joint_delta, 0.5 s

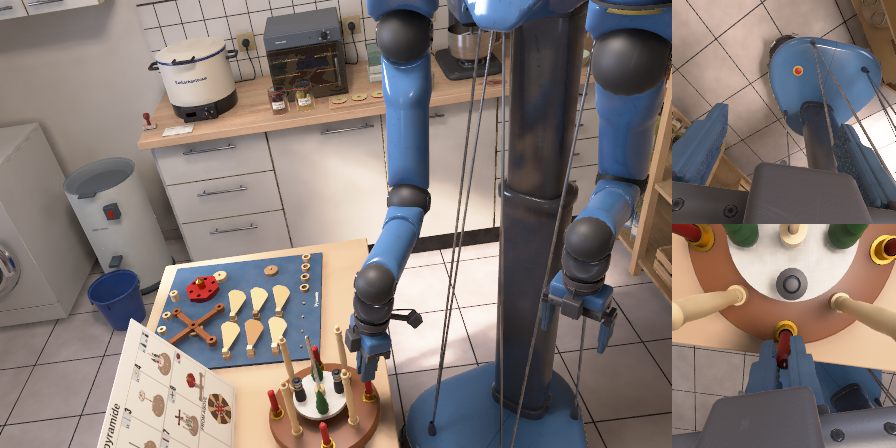R joints -24 6 96 -9 -95 51, 477 -76 107, 17 -10 -98, -47 -88 1, 12. L joints 8 -34 143 0 -108 -8, 220 235 175, 0 0 -100, 0 -100 0, 94. Torso joints 829. Base. Camera 1005 470 1008, -56 -60 -57, -65 75 -14

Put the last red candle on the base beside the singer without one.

R501497472501531504488 L500501500500499500500 B500500500
